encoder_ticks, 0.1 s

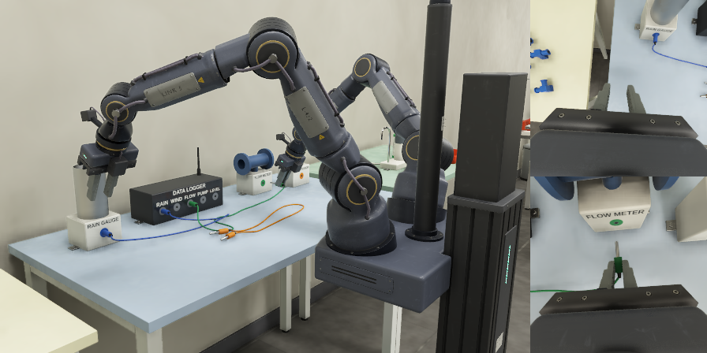R joints 5 46 -4 85 -33 21 16, 641 -268 817, 47 0 -88, 0 -100 0, 13. L joints 56 18 18 80 -2 49 -45, 467 562 979, 47 1 -88, 0 -100 -1, 30. Torso joints 456. Base. Camera -494 1115 1259, 64 -73 -23, -75 -66 -1
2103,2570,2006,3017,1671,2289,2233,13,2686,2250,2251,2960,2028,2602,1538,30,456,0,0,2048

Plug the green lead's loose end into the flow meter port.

2110,2599,2015,2973,1675,2301,2222,0,2686,2250,2251,2961,2029,2602,1538,30,456,0,0,2048
